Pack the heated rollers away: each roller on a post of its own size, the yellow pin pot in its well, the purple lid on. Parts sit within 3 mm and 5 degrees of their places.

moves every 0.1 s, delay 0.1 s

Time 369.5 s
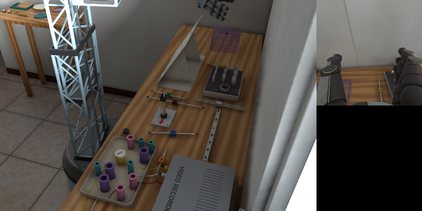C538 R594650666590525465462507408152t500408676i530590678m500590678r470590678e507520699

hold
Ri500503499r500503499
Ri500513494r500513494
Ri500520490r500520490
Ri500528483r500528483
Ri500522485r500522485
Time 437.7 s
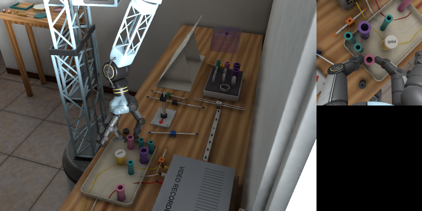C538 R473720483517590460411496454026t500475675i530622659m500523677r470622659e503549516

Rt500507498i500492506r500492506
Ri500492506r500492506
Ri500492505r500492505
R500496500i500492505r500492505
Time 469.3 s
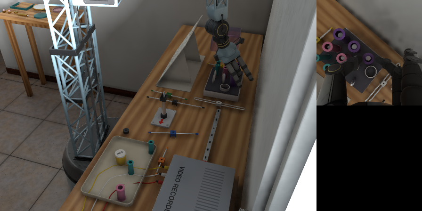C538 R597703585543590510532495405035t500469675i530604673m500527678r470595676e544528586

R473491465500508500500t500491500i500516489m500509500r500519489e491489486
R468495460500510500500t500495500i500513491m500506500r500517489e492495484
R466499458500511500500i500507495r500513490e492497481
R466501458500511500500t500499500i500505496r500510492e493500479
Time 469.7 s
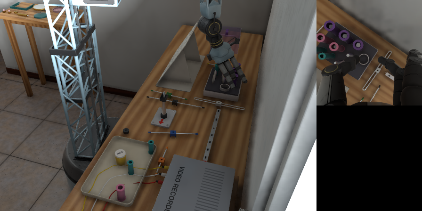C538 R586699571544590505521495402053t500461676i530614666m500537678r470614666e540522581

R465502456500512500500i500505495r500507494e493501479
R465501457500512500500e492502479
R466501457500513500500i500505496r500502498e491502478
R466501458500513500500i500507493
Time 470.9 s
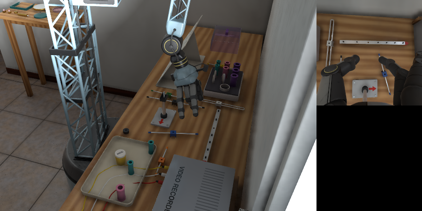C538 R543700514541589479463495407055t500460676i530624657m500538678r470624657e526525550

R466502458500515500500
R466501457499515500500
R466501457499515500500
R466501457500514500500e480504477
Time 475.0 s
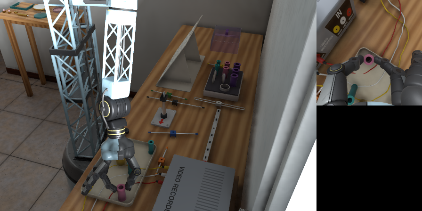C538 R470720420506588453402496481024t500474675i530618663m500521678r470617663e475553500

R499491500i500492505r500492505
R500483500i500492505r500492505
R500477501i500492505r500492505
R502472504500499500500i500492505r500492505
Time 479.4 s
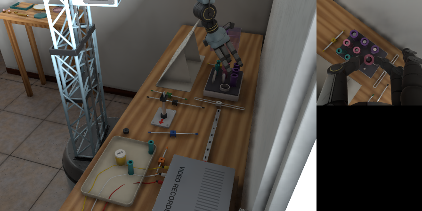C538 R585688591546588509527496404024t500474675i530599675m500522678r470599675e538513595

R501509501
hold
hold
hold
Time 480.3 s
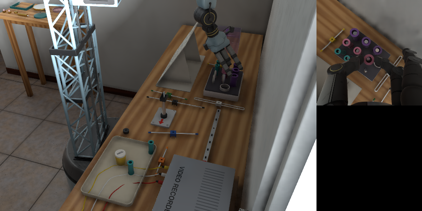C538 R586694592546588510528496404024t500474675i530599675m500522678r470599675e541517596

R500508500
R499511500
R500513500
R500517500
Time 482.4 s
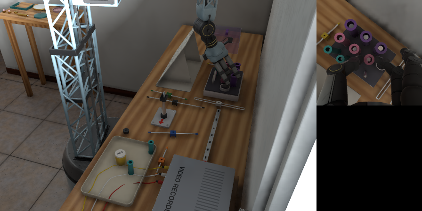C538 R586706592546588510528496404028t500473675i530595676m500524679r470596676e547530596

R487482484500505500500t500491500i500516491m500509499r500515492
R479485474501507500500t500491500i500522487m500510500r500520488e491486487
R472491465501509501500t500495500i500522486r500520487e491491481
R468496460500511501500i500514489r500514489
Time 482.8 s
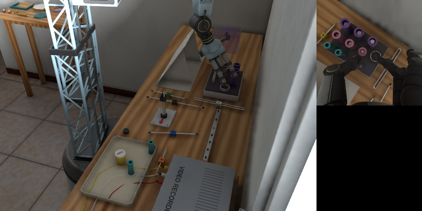C538 R579699583547588506520496402045t500464676i530612667m500533678r470611668e544523593

R466500457500512501500i500508493m500501500r500509492
R466501457500513500500i500505495r500505496
R466502457501514500500r500503497e493503472
R466502457501514501500e492503473
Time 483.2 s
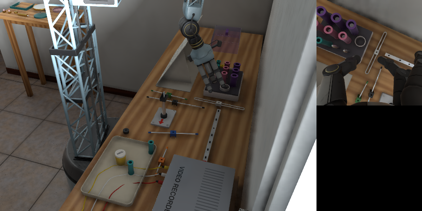C538 R565699565546589498501497400048t500463676i530623658m500534678r470620662e540522582

R466502457500514501500i500501499r500505496
R466501457500514501500r500505496
R466501457500515501500
R466501457500515501500r500504496e488502473
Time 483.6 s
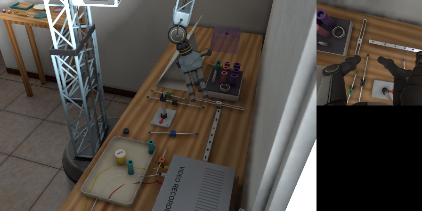C538 R551699546544589489480498402048t500463676i530624657m500534678r470622660e536523569

R466502457500515501500e488503474
R467501457500516501500e485502472
R466501457500516501500e484501472
R466501457500516501500e483501473
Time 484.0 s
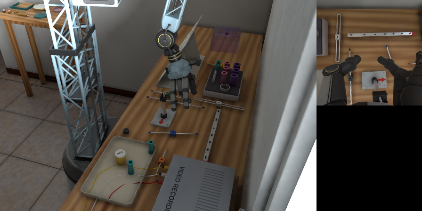C538 R536700527539590480458498409048t500463676i530624657m500534678r470624657e530524556

R466502458501516501500e482502473
R467501457501515501500
R467501456500515501500
R466501457500515502500
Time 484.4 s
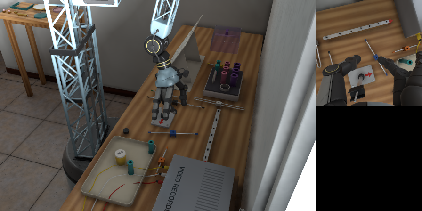C538 R522701508532591473438498421048t500463676i530624657m500534678r470625657e521525543

R466501458500515501500
R467501457500515501500e478502477
R466501456500515501500e479503479
R467501456500515501500
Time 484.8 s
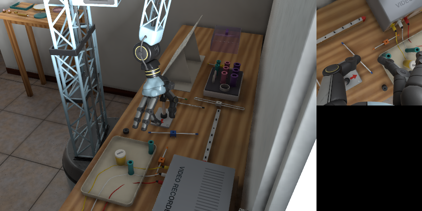C538 R507701489524591467422498437048t500463676i530624657m500534678r470625657e511525532

R467501457500514501500
R466501457500513501500
R467501457500513501500
R468502459500512501500e476506481
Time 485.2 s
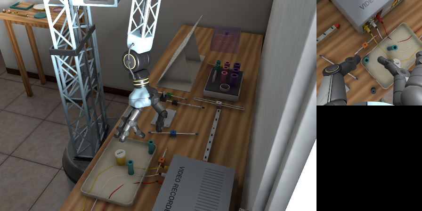C538 R493702470516592463411497454048t500463676i530624657m500534678r470625657e499526521

R470503461500511501500
R474506466500509501500
R478509472500508501500
R483512479500506500500
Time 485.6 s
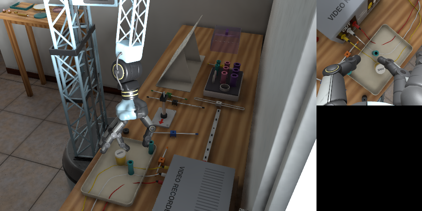C538 R481704454509592462405496469048t500463676i530624657m500534678r470625657e487529513

R489513486499504500500
R494511493
R498509498500501501500
R500504499
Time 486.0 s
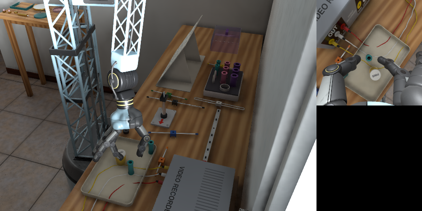C538 R477710448507592461404496473048t500463676i530624657m500534678r470625657e483535508

hold
R500500500
hold
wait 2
R500506501t500503500m500496500
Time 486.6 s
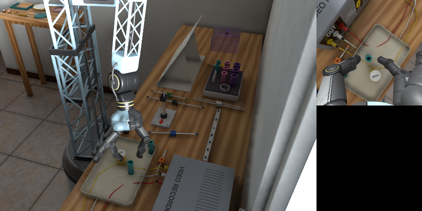C538 R477710448506592461404496474048t500463676i530624657m500534678r470625657e484536508

R499513501t500506500m500493500
R499518501t500510500m500490500e507518498
R500518500t500511500m500489500
R501514501t500511500m500489500
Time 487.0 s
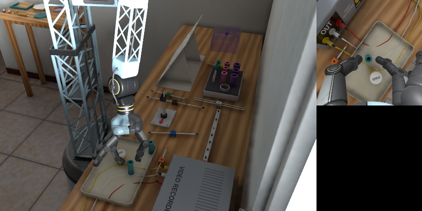C538 R476716448506592462404496474034t500470676i530624657m500527678r470625657e485541507

R500508500m500498500
R500504500t500503499i500499502m500495498r500498502
Rt500504499i500496504m500491497r500494505
Rt500505498i500493506m500487496r500493506
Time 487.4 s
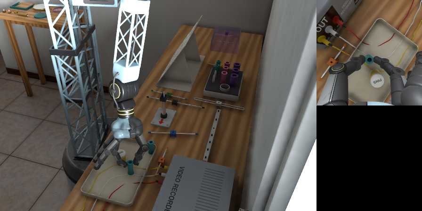C538 R476720448506592461404496474020t500478675i530624657m500521678r470624658e486545507

Ri500493506r500492506
Rt500507498i500492506r500492506
Ri500492506r500492506
Ri500492506r500492505
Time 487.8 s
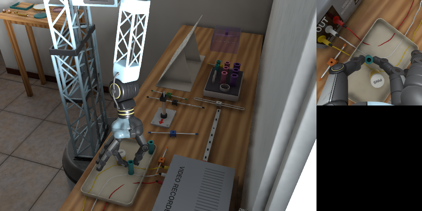C538 R476720448506592461404496474018t500477675i530615665m500518677r470614665e487545507

R500496500i500492505r500492505
R500490500i500492505r500492505
R499481501i500492504r500492505
R500475502i500492504r500492505
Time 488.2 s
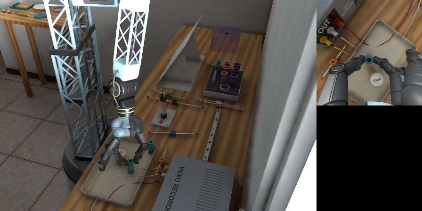C538 R476717449506592461404496474018t500478675i530606671m500519677r470605671e486543507

R504470505500498500500i500493503r500493504
R508470511500496500500i500493503
R516475524500493500500e510474516
R523482536500490500500e521479520
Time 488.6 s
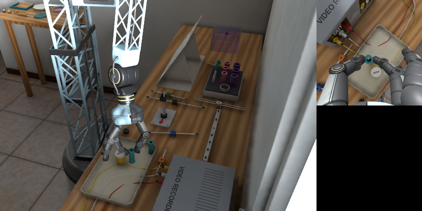C538 R479704452508592461405496470018t500478675i530597675m500519677r470597676e485532511

R529487543500488500500e527484523
R531491545500488500500e529488524
R531494547501487500500e529491524
R531494547501486500500
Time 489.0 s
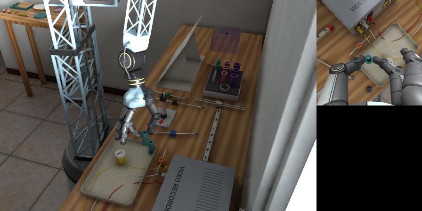C538 R491699471514592463411495454018t500478675i530595676m500519677r470597676e496524520

R531494547500486500500
R531495547500485500500
R532495547500485500500e524494526
R531494546501485500500e524493528
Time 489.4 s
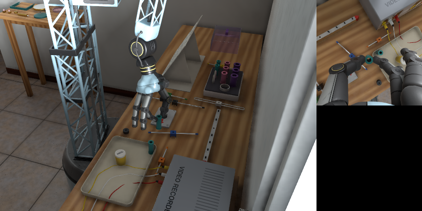C538 R504697491522592467424495436018t500478675i530595676m500519677r470597676e508521532

R531494547501484500500
R531494547500484499500
R531494547500484499500
R532494546501483500500e518493531
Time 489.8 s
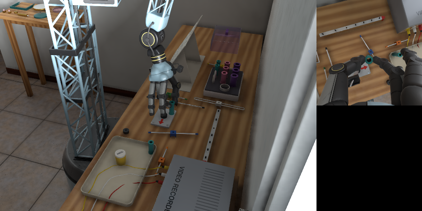C538 R518694512529592473440495420018t500478675i530595676m500519677r470597676e518518544

R532495547501483500500
R532494547500484500500
R531494547500484500500
R531494546501483500500e513493531
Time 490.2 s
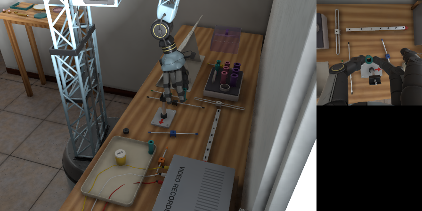C538 R531692532535592481462495408018t500478675i530595676m500519677r470597676e526515559

R531494546501484500500e512493532
R532494547500484500500
R532494547500484500500
R531494546501485500500
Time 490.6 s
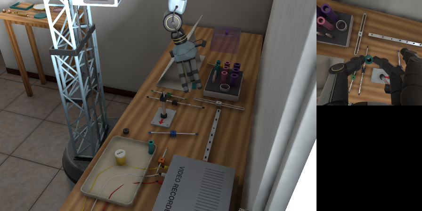C538 R545689553538592490486495401018t500478675i530595676m500519677r470597676e532512574

R531494546501485499500e505493530
R532494546500485499500
R533494547500486500500
R532494547501487500500
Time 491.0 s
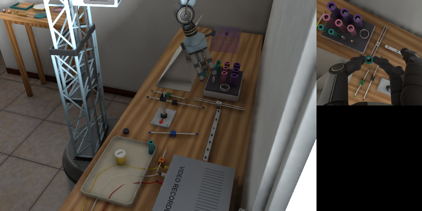C538 R558687573539592499508495400018t500478675i530595676m500519677r470597676e534508587

R530495545501487500500e503495525
R530497543500488500500e504498525
R526502539500490500500e505503520
R522507531501492499500
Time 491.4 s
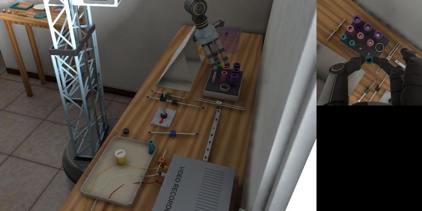C538 R571685593539592506526496403018t500478675i530595676m500519677r470597676e535506599

R515512521501494499500
R509516512500496500500
R503515506
R501510502
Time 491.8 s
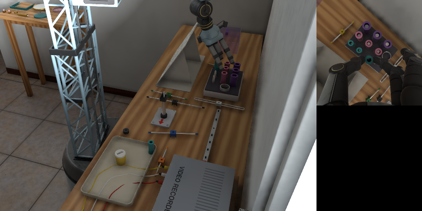C538 R577691601538592509533496406018t500478675i530595676m500519677r470597676e539511603

hold
hold
hold
R500500500
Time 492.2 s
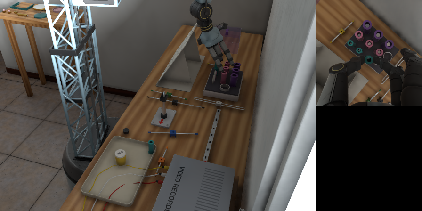C538 R577693601538592509533496406018t500478675i530595676m500519677r470597676e540514604

hold
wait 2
R500503500
R499507499
R499509499
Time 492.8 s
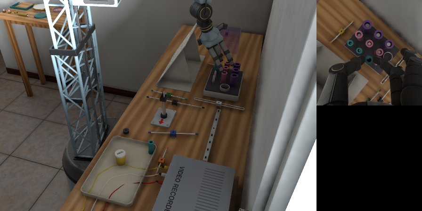C538 R577694601538592509533496406018t500478675i530595676m500519677r470597676e541514604

R500509500t500507497m500491497
R500510500
R500512500
R500517500e509517506
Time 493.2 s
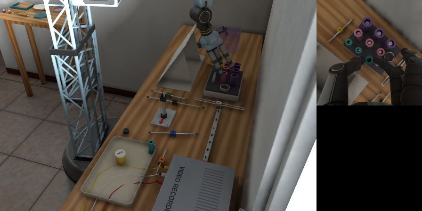C538 R577698601538592509533496406018t500478675i530595676m500519678r470597676e543518604

R500521500
R500520500
R500517500
R499512500
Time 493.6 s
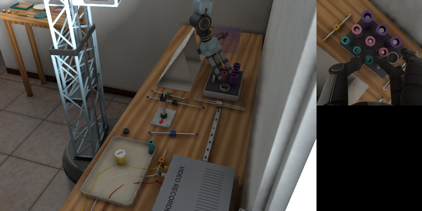C538 R577706601538592510533496406017t500478675i530595676m500519678r470597676e547526605

R500507500
R500503500
hold
hold
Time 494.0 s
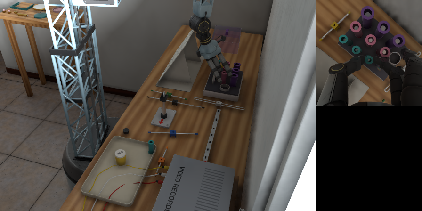C538 R577709601538592509533496406018t500478675i530595676m500519678r470597676e548530605

hold
hold
R500499500t500503499m500495499
R500498500t500499500m500499500
R500495500m500501500
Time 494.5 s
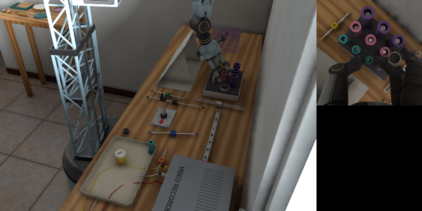C538 R577709601538592509533496406018t500478675i530595676m500519678r470597676e548530605

R500492500
R500488499500501500500t500499500m500501500
R499485496500502500500
R496483486500504500500t500495500i500502499m500505499r500502499
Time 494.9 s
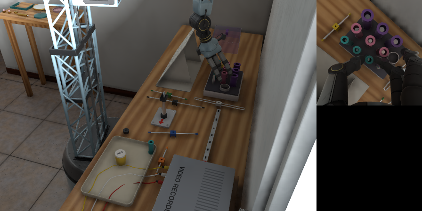C538 R577706601538592509533496406021t500477675i530595676m500521678r470597676e547527605

R493483473500507500500t500489500i500514493m500509500r500514492e491484486
R491487458500511500500t500485500i500520489m500512500r500520487e491488476
R488494451500513500500t500489500m500510500r500520486e493495470
R488498446500514500500t500496500i500515489m500506500r500514489e493499467
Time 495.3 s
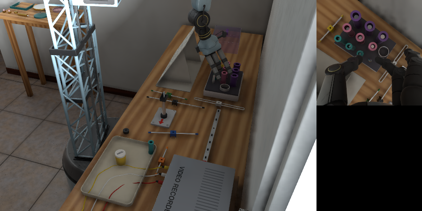C538 R574699590539592505523496403038t500467675i530607670m500528678r470608670e543520599

R487501445500515500500i500511491r500509493e493502467
R484502445500516500500i500509493r500506496e493503469
R480502447500517500500e493503471
R477501449500518500500r500501499e493503472
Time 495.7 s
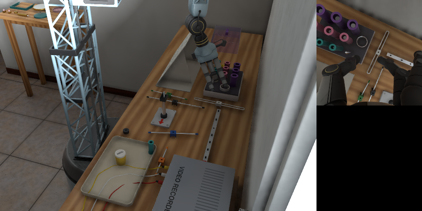C538 R568699567539592497501496400048t500463675i530623659m500534678r470624658e540521584

R473501450499518500500e492503473
R470502452499518500500r500502498e492504474
R469502454500518500500r500504496e491504475
R467502455500518500500r500504496
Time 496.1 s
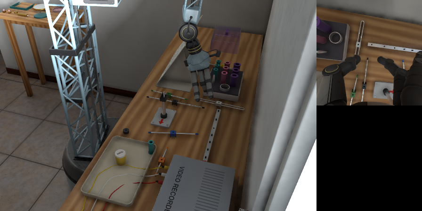C538 R557700545537592486474496403048t500463675i530625657m500534678r470622660e536522572

R465502456500519500500
R463502457499519500500r500504496
R462502458499518500500r500503497e489504477
R462502459500518501500e487504476
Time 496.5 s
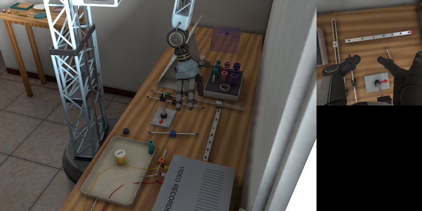C538 R543701525532592477448496414048t500463675i530624657m500534678r470622660e531523559

R461501459500518501500
R460501460500518500500
R460501460499518500500r500503497
R460501460499517500500e482504475
